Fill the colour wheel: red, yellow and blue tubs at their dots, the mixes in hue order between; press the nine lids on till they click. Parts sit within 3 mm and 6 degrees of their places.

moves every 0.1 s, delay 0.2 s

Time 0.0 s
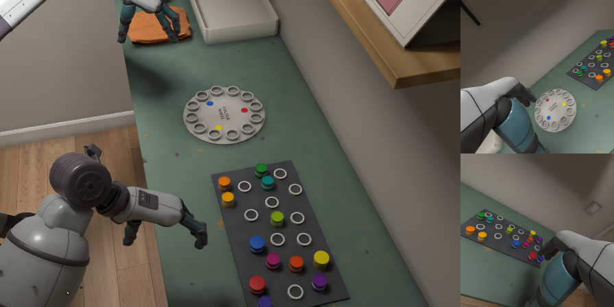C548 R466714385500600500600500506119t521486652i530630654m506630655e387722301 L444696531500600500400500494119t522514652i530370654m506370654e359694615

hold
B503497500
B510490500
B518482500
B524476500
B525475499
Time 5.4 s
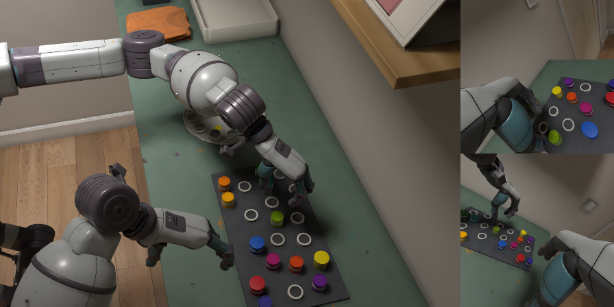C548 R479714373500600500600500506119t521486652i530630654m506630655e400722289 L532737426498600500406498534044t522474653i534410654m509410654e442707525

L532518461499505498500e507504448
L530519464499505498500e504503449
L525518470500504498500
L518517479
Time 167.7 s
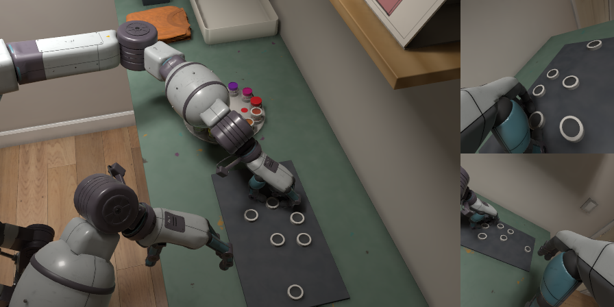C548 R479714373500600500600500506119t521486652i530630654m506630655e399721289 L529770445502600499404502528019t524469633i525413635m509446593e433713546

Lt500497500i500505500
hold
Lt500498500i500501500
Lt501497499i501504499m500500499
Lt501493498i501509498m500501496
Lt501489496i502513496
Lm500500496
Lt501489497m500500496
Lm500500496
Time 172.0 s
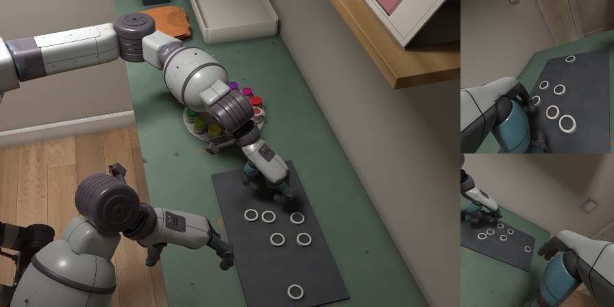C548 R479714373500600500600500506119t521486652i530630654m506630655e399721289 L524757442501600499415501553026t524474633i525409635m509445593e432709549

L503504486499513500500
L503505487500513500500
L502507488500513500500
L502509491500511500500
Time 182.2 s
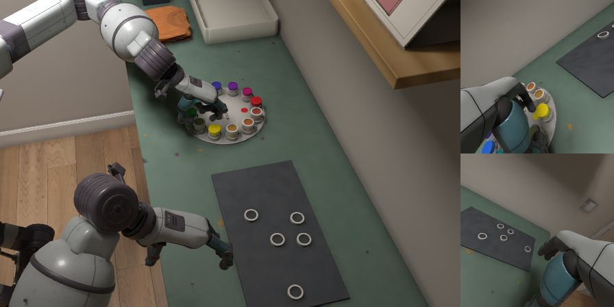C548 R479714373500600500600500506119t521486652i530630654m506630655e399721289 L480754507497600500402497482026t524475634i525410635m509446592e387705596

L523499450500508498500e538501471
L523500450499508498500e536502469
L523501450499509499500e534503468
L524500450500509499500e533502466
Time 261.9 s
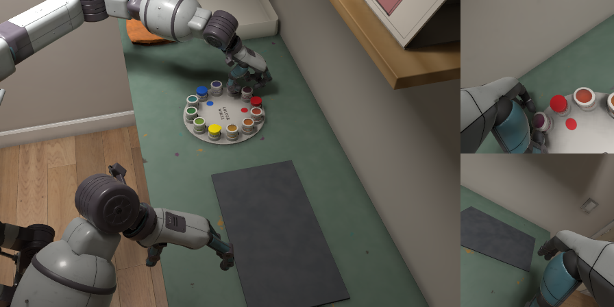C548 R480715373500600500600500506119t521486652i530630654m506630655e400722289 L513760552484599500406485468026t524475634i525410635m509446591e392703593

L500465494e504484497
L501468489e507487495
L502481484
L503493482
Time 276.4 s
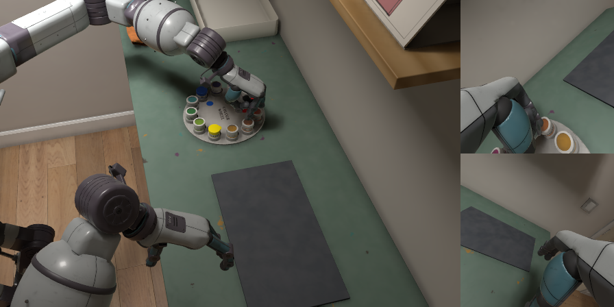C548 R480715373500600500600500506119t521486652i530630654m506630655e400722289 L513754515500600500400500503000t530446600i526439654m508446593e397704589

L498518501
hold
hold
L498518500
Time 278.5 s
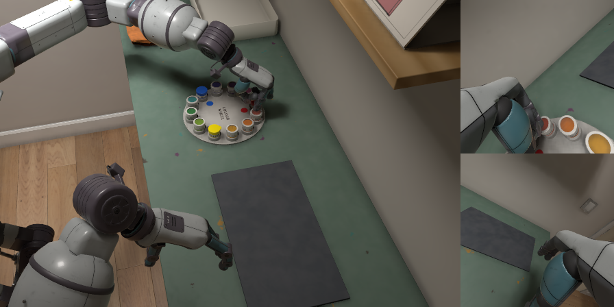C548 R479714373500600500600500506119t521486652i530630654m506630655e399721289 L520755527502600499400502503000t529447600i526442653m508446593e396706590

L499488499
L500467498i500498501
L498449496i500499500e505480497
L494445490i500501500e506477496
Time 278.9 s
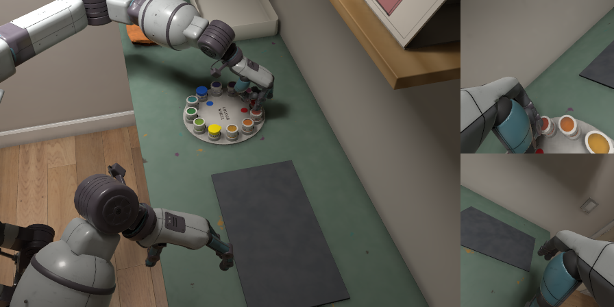C548 R480715373500600500600500506119t521486652i530630654m506630655e399722289 L520754527500600500400501503000t530446600i526440654m508446593e396704590

L490451482e507480495
L486461472e506484495
L482470463e510486492
L479481456e511490491
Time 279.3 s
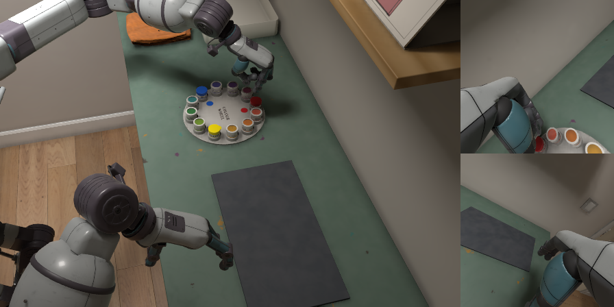C548 R479714373500600500600500506119t521486652i530630654m506630655e399722289 L517732522501600500400501503000t530445600i526439654m508446593e398696589

L477493453500500501500e512493490
L477497452
L476501452
L477501454
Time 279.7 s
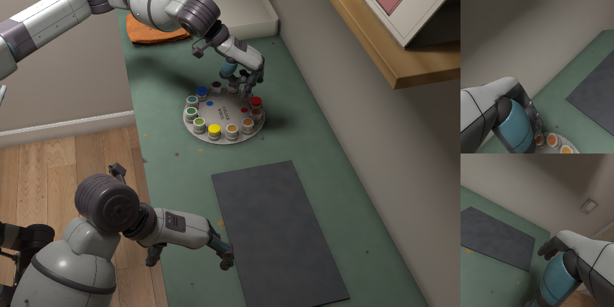C548 R479714373500600500600500506119t521486652i530630654m506630655e400721289 L509723504501600500400501503000t530445600i526440654m508446593e402692586

L479501457e516495485
L482500465e514494486
L487499473e511496489
L493500486e506498494
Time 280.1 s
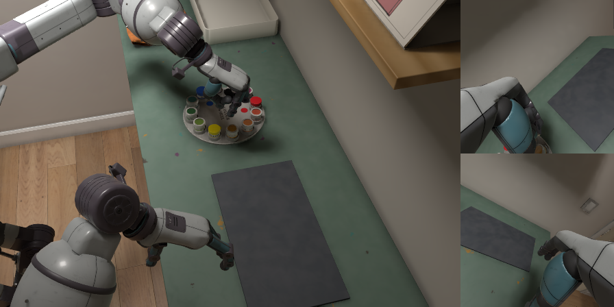C548 R479715373500600500600501506119t521486652i530630654m506630655e400721289 L499723485501600500400500503000t530445600i526440654m508446593e408690580

hold
L500500500
hold
hold
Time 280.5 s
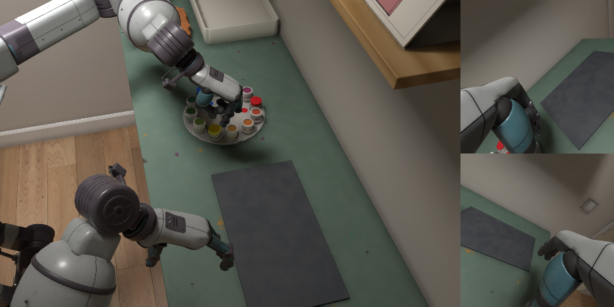C548 R479715373500600500600500506119t521486652i530630654m506630655e399721289 L495723477500600500400500503000t530445600i526440654m508446593e411689577

hold
hold
L500500500
hold
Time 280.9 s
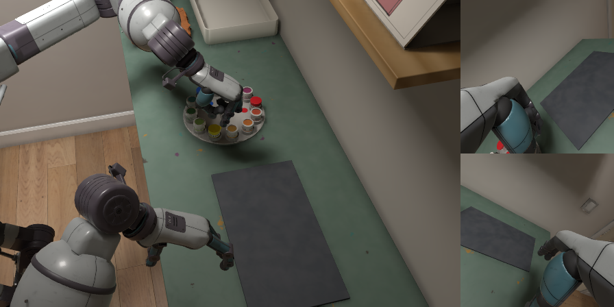C548 R479714373500600500600500506119t521486652i530630654m506630655e399721289 L495723477500600500400500503000t530445600i526440654m508446593e411689577

hold
hold
hold
hold
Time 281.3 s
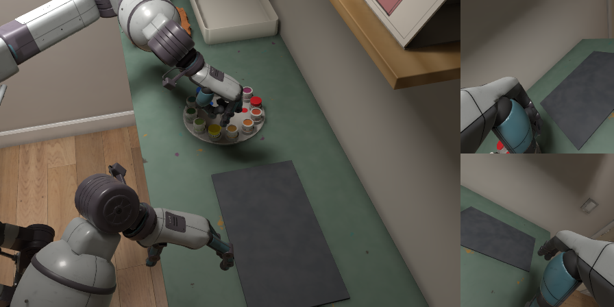C548 R479714373500600500600500506119t521486652i530630654m506630655e399721289 L495723477500600500400500503000t530445600i526440654m508446593e411689577

done
